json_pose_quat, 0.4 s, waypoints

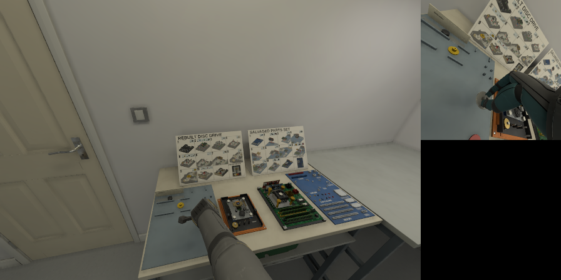R 394 86 74, 1 0 -100, 94 -34 1, 0, tips 13 30 105, 14 50 105, 5 33 56. Base. Camera 29 142 629, 87 -16 -46, -18 -98 0
{"arm": {"position": [0.394, 0.086, 0.074], "rotation": [0.002, 0.818, 0.575, 0.006], "gripper": 0.000, "thumb": [0.013, 0.030, 0.105], "index": [0.014, 0.050, 0.105], "middle": [0.005, 0.033, 0.056]}, "base": [0.000, 0.000, 0.000]}

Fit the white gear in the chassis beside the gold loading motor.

{"arm": {"position": [0.380, -0.032, 0.069], "rotation": [0.008, 0.952, 0.306, 0.002], "thumb": [0.014, 0.037, 0.103], "index": [0.015, 0.042, 0.103]}}
